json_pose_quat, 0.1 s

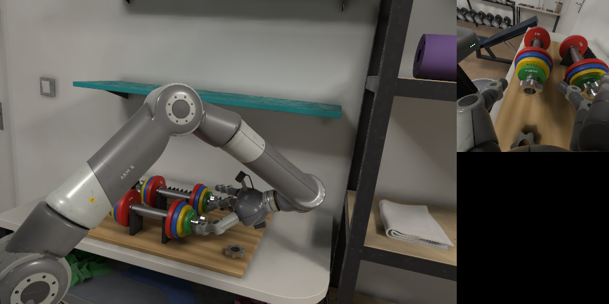R 500 -138 112, -9 90 -42, 98 15 10, 99, tips 0 -63 175, 30 125 157, 0 60 178, -30 124 157. Base. Camera -299 -486 522, 91 34 -24, 37 -92 9
{"arm": {"position": [0.500, -0.138, 0.112], "rotation": [0.377, -0.527, -0.659, -0.381], "gripper": 0.099, "thumb": [0.000, -0.063, 0.175], "index": [0.030, 0.125, 0.157], "middle": [0.000, 0.060, 0.178], "ring": [-0.030, 0.124, 0.157]}, "base": [0.000, 0.000, 0.000]}

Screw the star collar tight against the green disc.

{"arm": {"position": [0.502, -0.133, 0.125], "rotation": [0.348, -0.480, -0.696, -0.405], "gripper": 0.100}}
